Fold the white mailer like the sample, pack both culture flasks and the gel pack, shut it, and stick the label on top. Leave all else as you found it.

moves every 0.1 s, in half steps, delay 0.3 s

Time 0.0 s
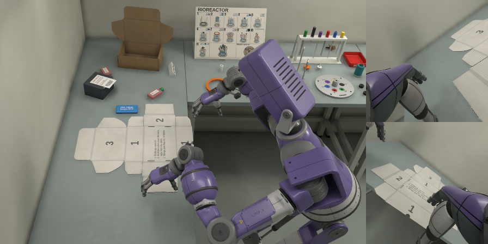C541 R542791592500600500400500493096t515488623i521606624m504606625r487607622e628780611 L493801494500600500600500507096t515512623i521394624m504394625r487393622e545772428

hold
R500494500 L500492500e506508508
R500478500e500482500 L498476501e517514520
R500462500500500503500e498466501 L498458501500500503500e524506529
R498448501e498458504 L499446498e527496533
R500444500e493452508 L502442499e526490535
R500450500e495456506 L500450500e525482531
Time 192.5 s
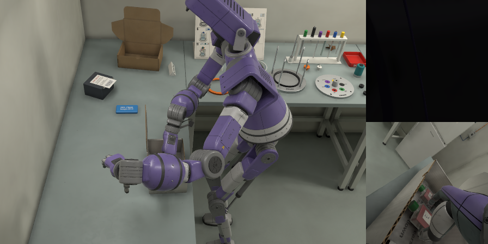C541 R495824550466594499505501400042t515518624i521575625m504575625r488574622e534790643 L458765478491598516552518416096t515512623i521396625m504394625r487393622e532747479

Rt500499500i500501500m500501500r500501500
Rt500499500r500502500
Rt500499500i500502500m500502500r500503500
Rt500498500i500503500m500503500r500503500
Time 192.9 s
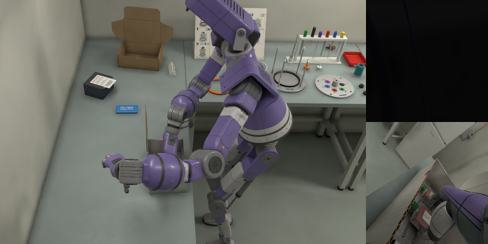C541 R495824550466594499505500400043t515517624i521575626m504575625r488574622e534790643 L458765478491598516552518416096t515512623i521396625m504394625r487393622e532747479

Rt500495500i500506500m500506500r500507500
Rt500492500i500508500m500509500r500510500
Rt500493500i500507500
hold
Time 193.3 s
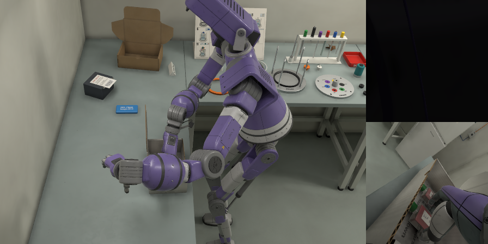C541 R495824550466594499505500400047t515516624i521578625m504577625r488577622e534790643 L458765478491598516552518416096t515512623i521396625m504394625r487393622e532747479

Rm500502500
Rm500502500
hold
hold
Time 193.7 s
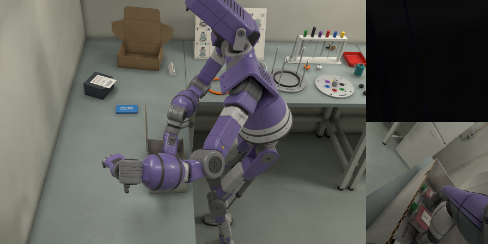C541 R495824550466594499505500400064t515507624i521586625m504586625r488587622e534790643 L458765478491598516552518416096t515512623i521396625m504394625r487393622e532747479

hold
hold
hold
hold
hold
hold
hold
Rm499500500
hold
hold
Rm501499500
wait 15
R500462500t500497500i500503500m500503500r500503499
R500426500t500496500i500504500m500504500r500504499
R500412500r500503500
R500418500
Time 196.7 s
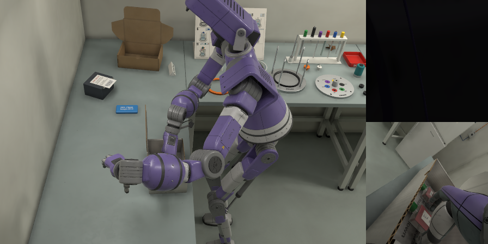C541 R495824550466594499505501400064t515507624i521586625m504586625r488587622e534790643 L458765478491598516552518416096t515512623i521396625m504394625r487393622e532747479

R499424506500500498500
R496434519500498498500
R495456547498496496500
R492482575495494492500
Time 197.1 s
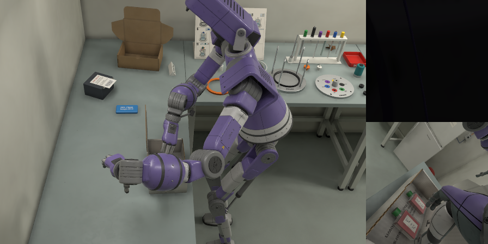C541 R495805550466594498505500400071t515503624i521590625m504590625r488591622e529787641 L458765478491598516552518416096t515512623i521396625m504394625r487393622e532747479

R490498594493492489500
R488506600493490489500
R487510606493490489500e529486602
R487510604493492491500
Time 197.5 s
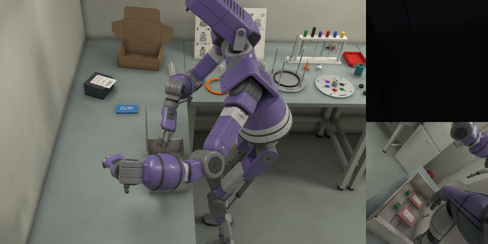C541 R494798562470595495509497400072t515503624i521590625m504590625r488591622e526785648 L458765478491598516552519416096t515512623i521396625m504394625r487393622e532747479

R485512604493492491500
R480512599495494488500
R469512594497496488500
R459512591501498490500
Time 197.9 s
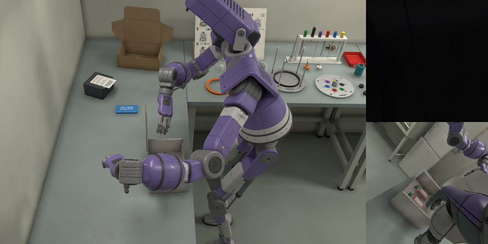C541 R492799584477597487515490402072t515503624i521590625m504590625r488591622e531782669 L458765478491598516552519416096t515512623i521396625m504394625r487393622e532747479

R450512582503500490500
R442512576505502491500
R429512572507504491500
R425512568509506491500
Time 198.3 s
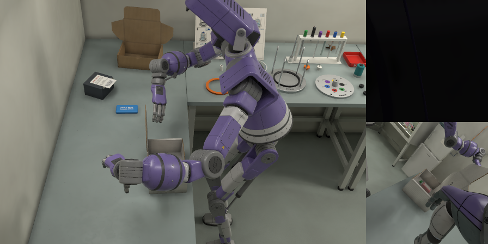C541 R485802604485598485517488402072t515503624i521590625m504590625r488591622e535775684 L458765478490598516552519416096t515512623i521396625m504394625r487393622e532747479

R422512566509508491500
R423512568509508493500
R422512566509506493500
R420512567511506493500
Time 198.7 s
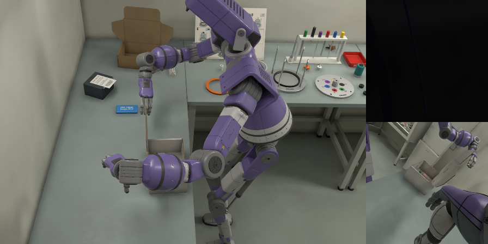C541 R470805620492599490513491401072t515503624i521590625m504590625r488591622e530770686 L458765478491598516552518416096t515512623i521396625m504394625r487393622e532747479

R422512566511506493500
R426512564509508493500
R456508539
R483502514504502500500
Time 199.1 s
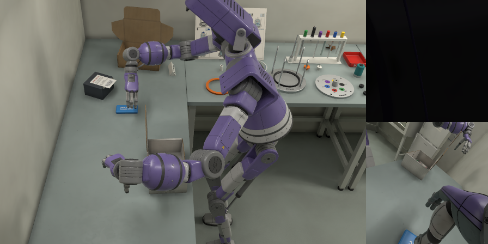C541 R453807635498600497508497400072t515503624i521590625m504590625r488591622e520765682 L458765478491598516552518416096t515512623i521396625m504394625r487393622e532747479

hold
hold
hold
hold
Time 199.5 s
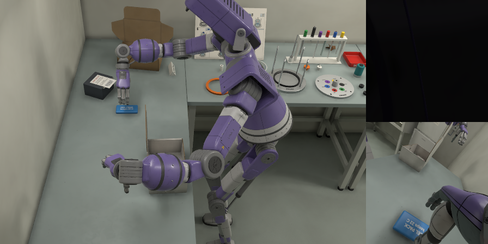C541 R445808641500600500505500400072t515503624i521590625m504590625r488591622e512760678 L458765478491598516552518416096t515512623i521396625m504394625r487393622e532747479

hold
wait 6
R504532500500498500500
R506562497500496500500
R506574497
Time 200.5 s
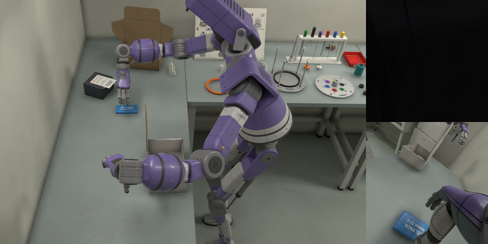C541 R445808641500600500505500400072t515503624i521590625m504590625r488591622e512760678 L458765478491598516552518416096t515512623i521396625m504394625r487393622e532747479

R502564498
R502550498
R500530500
hold
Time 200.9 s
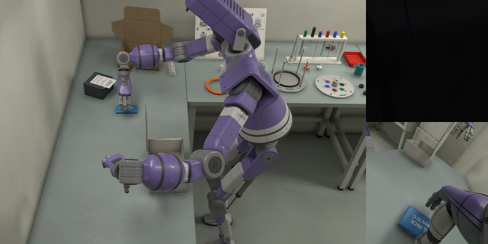C541 R446820641500600500507500400072t515503624i521590625m504590625r488591622e512763675 L458765478491598516552518416096t515512623i521396625m504394625r487393622e532747479

R500504500
R500500500
Rt500505500i500495500m500495500r500495500
Rt500510500i500490500r500490500
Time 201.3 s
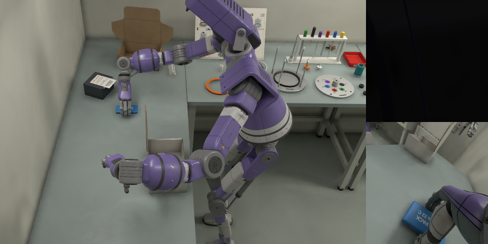C541 R446826641500600500507500400072t515503624i521590625m504590625r488591622e512765672 L458765478491598516552518416096t515512623i521396625m504394625r487393622e532747479

Rt500505500i500495500m500495500r500496500
Rt500504500i500495500m500495500r500495500
Rt501500500i500499500m499500500
Rt500506500i500496500m500499500
Rt500511499i500494499m500499499r500496500
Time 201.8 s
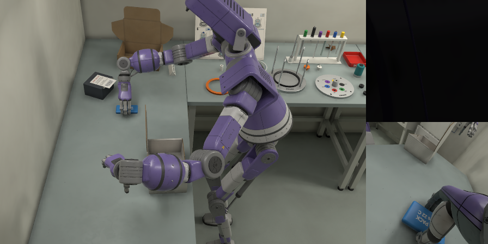C541 R446826641500600500507500400058t515510625i521583626m504584625r488584622e512765672 L458765478491598516552518416096t515512623i521396625m504394625r487393622e532747479

Rt500513499i500493500m500497500
Rm500498500r500498499
Rt501513499i500491499m500496500r500497499
Rt500512499
Rt500511499i500492499m500497500r500498500
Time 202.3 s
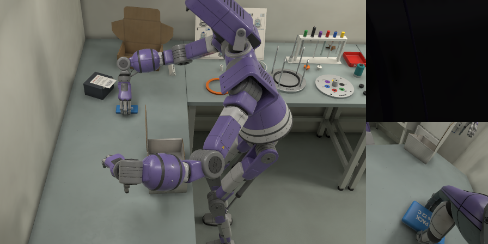C541 R446826641500600500507500400054t515512624i521581625m504582625r488581622e512765672 L458765478491598516552518416096t515512623i521396625m504394625r487393622e532747479

Rt500510499i500494500m500499500
Rt500509499
R500494500t500508500i500495500
R500482500t500507499r500499500
R500462500
R500440500t500508499
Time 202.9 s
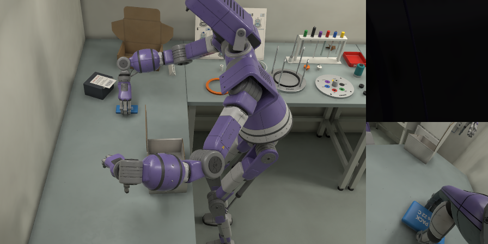C541 R446826641500600500507500400054t515512624i521581626m504581625r488581622e512765672 L458765478491598516552518416096t515512623i521396625m504394625r487393622e532747479

R500424500
R500420500
R500438498m500499500
R500468500t500507500
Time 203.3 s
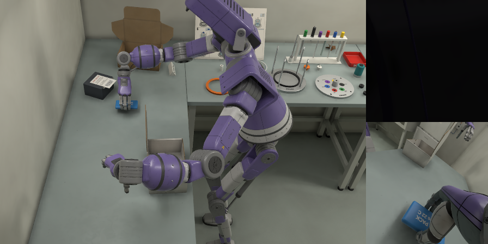C541 R446816641500600501507501400054t515512624i521581626m504581625r488581622e513763675 L458765478491598516552518416096t515512623i521396625m504394625r487393622e532747479

hold
hold
hold
Rt500509499
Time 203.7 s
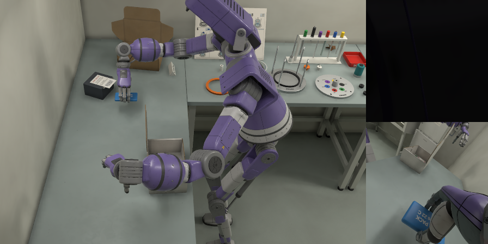C541 R446806641500600501507501400055t515512624i521581626m504582625r488581622e512760678 L458765478491598516552518416096t515512623i521396625m504394625r487393622e532747479

hold
Ri500494499
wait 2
R533494468t500507500i500495500
R568488437
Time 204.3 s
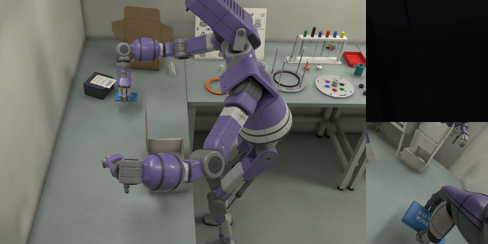C541 R446806641500600500507500400054t515512624i521581625m504582625r488581622e512760678 L458765478491598516552518416096t515512623i521396625m504394625r487393622e532747479

R585486425500500498500
R583486427498500498500m500499499
R583488425t500509499
R583488425498500498500
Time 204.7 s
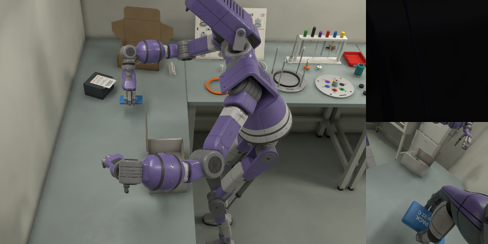C541 R455804633500600501507501400055t515512625i521581626m504582625r488581622e517763681 L458765478491598516552518416096t515512623i521396625m504394625r487393622e532747479

R583488425t500510499i499494499m500498500e523516504
R581486427
R581486427498500498500t500509499
R581488425
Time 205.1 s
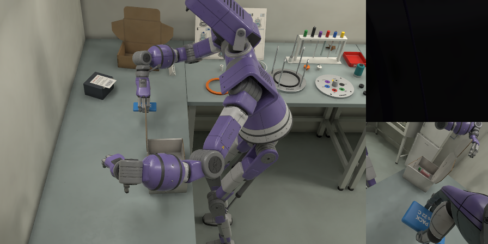C541 R473802616500600500507500400054t515512624i521581626m504582625r488581622e525769683 L458765478491598516552518416096t515512623i521396625m504394625r487393622e532747479

R581488423t500508500i500494500
R572488422500500498500m500499500
R560488417i500495500
R541490413
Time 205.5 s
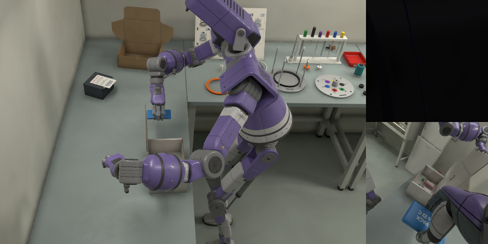C541 R491799601501600499507499400054t515512624i520581625m504581625r488581622e528773681 L458765478491598516552518416096t515512623i521396625m504394625r487393622e532747479

R526492405
R512494402t500509499i500494499
R499496396500502500500
R489498393m500498499
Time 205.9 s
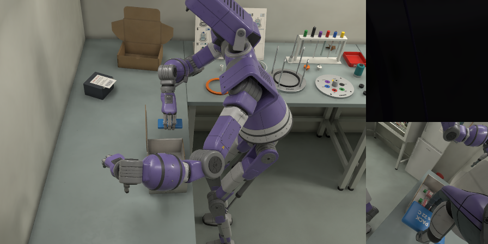C541 R502797583501600500507500400054t515512625i521581626m504582625r488581622e525778670 L458765478491598516552518416096t515512623i521396625m504394625r487393622e532747479

R485498389500502502500
R483500393e482492401
R486512407
R490532425498500502500
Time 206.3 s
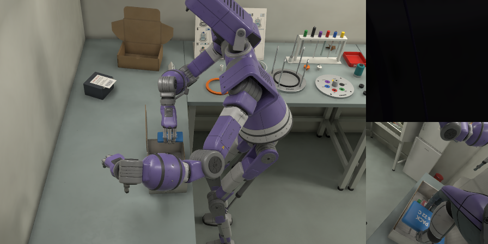C541 R502796560502600500506500400054t515512624i521581625m504581625r488581622e518780649 L458765478491598516552518416096t515512623i521396625m504394625r487393622e532747479

R491562455
R494584484
R498592500
R498576504
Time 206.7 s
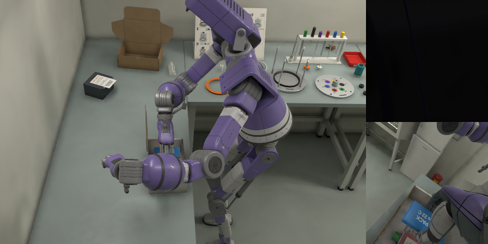C541 R499801541501600501505501400054t515512624i521581625m504581624r488581622e516778631 L458765478491598516552518416096t515512623i521396625m504394625r487393622e532747479

R500550502
R500522500
hold
Rt500507500i500496500m500499500
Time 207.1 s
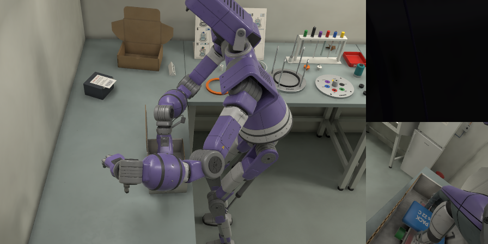C541 R499819540500600500505500400054t515512624i521581625m504581624r488581622e521783632 L458765478491598516552518416096t515512623i521396625m504394625r487393622e532747479

Rt500502500i500499500r500499500
Rt500499500i500501500m500501500r500501500
Rt500499500i500501500r500502500
Rt500498500i500502500m500502500r500503500
Rt500498500i500502500m500503500r500503500
Rt500495500i500506500m500506500r500506500
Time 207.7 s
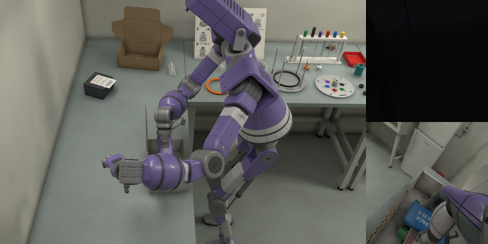C541 R499820540500600500505500400056t515511625i521582625m504582625r488581622e522783632 L458765478491598516552518416096t515512623i521396625m504394625r487393622e532747479

Rt500492500i500509500m500509500r500509500
hold
hold
Rm500501501
